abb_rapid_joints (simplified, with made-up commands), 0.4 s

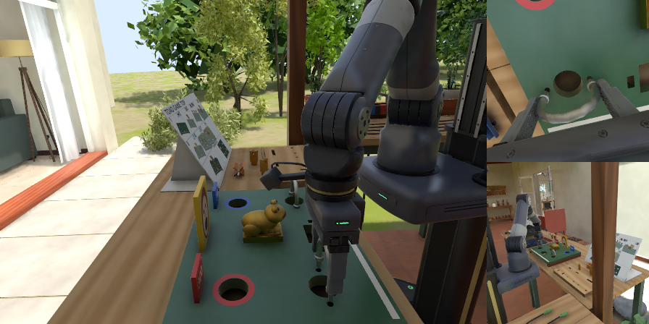R joints -42 47 78 0 55 50, 436 335 89, 0 0 -100, -14 -99 0, 81. Torso joints 507. Base. Camera 599 677 393, -12 -93 -34, -99 14 -5
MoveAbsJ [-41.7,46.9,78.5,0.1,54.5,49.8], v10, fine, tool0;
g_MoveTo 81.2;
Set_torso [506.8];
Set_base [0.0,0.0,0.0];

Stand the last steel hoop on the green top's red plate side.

MoveAbsJ [-41.6,47.2,78.6,0.1,54.1,49.8], v10, fine, tool0;
g_MoveTo 71.6;
Set_base [0.1,0.0,0.0];
